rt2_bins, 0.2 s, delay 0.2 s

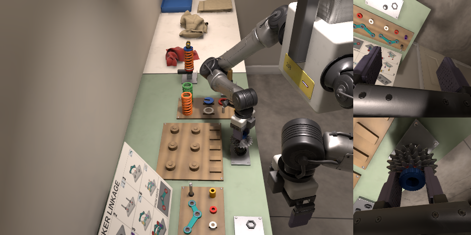R 260 -41 124, 0 0 -100, -82 -58 0, 41. L 371 498 433, 0 0 -100, 0 100 0, 94. Base. Camera 651 876 1040, -11 -76 -64, -98 19 -6

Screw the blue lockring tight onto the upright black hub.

0 128 128 128 128 128 128 109 128 128 128 128 128 128 0 128 128 128
